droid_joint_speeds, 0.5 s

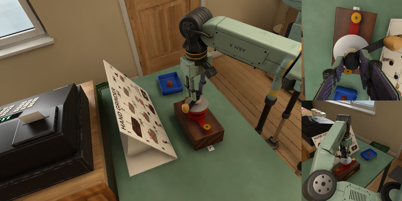R joints -44 122 67 104 53 101 -157, 608 -133 204, 0 0 -100, 100 -4 0, 28. Torso joints 556. Base. Camera 915 273 672, -23 -69 -69, -87 46 -17

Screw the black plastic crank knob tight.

[0.04, -0.10, -0.06, 0.00, 0.08, 0.09, 0.35, 1.00, 0.000, 0.000, 0.000, 0.000]
